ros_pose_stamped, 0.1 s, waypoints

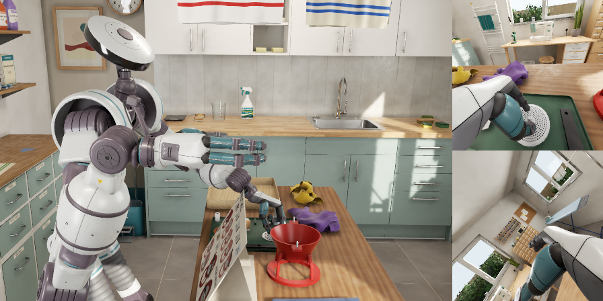R 549 -599 1394, 79 61 -6, 61 -79 3, 119, tips 21 -14 152, 30 130 154, 6 130 155. L 622 207 836, 21 -37 -90, -87 -50 0, 14, tips 21 -34 153, 23 -82 155, 8 -54 93. Base. Camera 640 -1474 1612, -13 96 -26, 99 13 1
right_pose: {position: {x: 0.5488, y: -0.5990, z: 1.3935}, orientation: {x: -0.686, y: -0.243, z: -0.652, w: 0.211}}
right_gripper: {position: 0.1190}
right_thumb: {thumb_x: 0.0213, thumb_y: -0.0136, thumb_z: 0.1519}
right_index: {index_x: 0.0299, index_y: 0.1296, index_z: 0.1536}
right_middle: {middle_x: 0.0057, middle_y: 0.1302, middle_z: 0.1545}
left_pose: {position: {x: 0.6217, y: 0.2065, z: 0.8363}, orientation: {x: 0.845, y: -0.488, z: 0.189, w: 0.109}}
left_gripper: {position: 0.0143}
left_thumb: {thumb_x: 0.0215, thumb_y: -0.0336, thumb_z: 0.1534}
left_index: {index_x: 0.0234, index_y: -0.0822, index_z: 0.1552}
left_middle: {middle_x: 0.0083, middle_y: -0.0544, middle_z: 0.0932}
base: {forward: 0.0000, left: 0.0000, turn_left: 0.000}

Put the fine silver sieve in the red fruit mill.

right_pose: {position: {x: 0.5482, y: -0.5990, z: 1.3937}, orientation: {x: -0.685, y: -0.242, z: -0.654, w: 0.211}}
left_pose: {position: {x: 0.6226, y: 0.2050, z: 0.8340}, orientation: {x: 0.846, y: -0.488, z: 0.185, w: 0.109}}
left_gripper: {position: 0.0138}
left_thumb: {thumb_x: 0.0216, thumb_y: -0.0333, thumb_z: 0.1537}
left_index: {index_x: 0.0233, index_y: -0.0826, index_z: 0.1552}
left_middle: {middle_x: 0.0083, middle_y: -0.0544, middle_z: 0.0936}
base: {forward: 0.0003, left: 0.0001, turn_left: 0.000}
